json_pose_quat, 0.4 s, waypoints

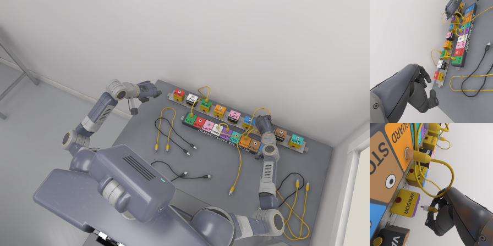R 736 -263 101, 88 -26 -41, 34 93 14, 2, tips 17 34 107, 18 58 109, 6 45 62, -11 43 55, -23 42 51. L 524 286 228, 23 14 -96, -76 64 -9, 10, tips 17 -29 106, 17 -65 108, 6 -43 74, -10 -40 66, -21 -39 59. Base. Camera -15 -200 1236, 42 24 -87, 45 -89 -3
{"right": {"position": [0.736, -0.263, 0.101], "rotation": [0.543, 0.184, 0.819, -0.036], "gripper": 0.002, "thumb": [0.017, 0.034, 0.107], "index": [0.018, 0.058, 0.109], "middle": [0.006, 0.045, 0.062], "ring": [-0.011, 0.043, 0.055], "little": [-0.023, 0.042, 0.051]}, "left": {"position": [0.524, 0.286, 0.228], "rotation": [0.138, -0.422, 0.896, 0.015], "gripper": 0.010, "thumb": [0.017, -0.029, 0.106], "index": [0.017, -0.065, 0.108], "middle": [0.006, -0.043, 0.074], "ring": [-0.010, -0.040, 0.066], "little": [-0.021, -0.039, 0.059]}, "base": [0.000, 0.000, 0.000]}

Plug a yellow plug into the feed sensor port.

{"right": {"position": [0.734, -0.263, 0.087], "rotation": [0.544, 0.183, 0.818, -0.036], "gripper": 0.000, "thumb": [0.019, 0.046, 0.101], "index": [0.021, 0.046, 0.102], "middle": [0.006, 0.044, 0.062], "little": [-0.021, 0.042, 0.051]}, "left": {"position": [0.524, 0.286, 0.229], "gripper": 0.011, "index": [0.017, -0.065, 0.107], "ring": [-0.010, -0.040, 0.065]}}
